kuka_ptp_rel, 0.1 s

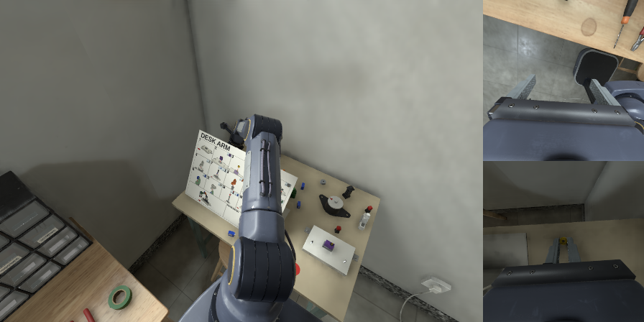R joints 56 63 5 48 7 40 -65, 499 -666 34, 41 1 -91, 2 -100 0, 15. L joints -28 -34 -51 112 -45 85 -7, 192 469 346, 0 0 -100, 17 -99 0, 110. Torso joints 534. Base. Camera 16 -67 826, 37 -56 -74, -83 -56 0

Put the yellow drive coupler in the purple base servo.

R: PTP_REL {A1 2.64, A2 -3.35, A3 1.10, A4 5.71, A5 0.55, A6 -2.25, A7 -1.98}
R: GRIP(0.0)
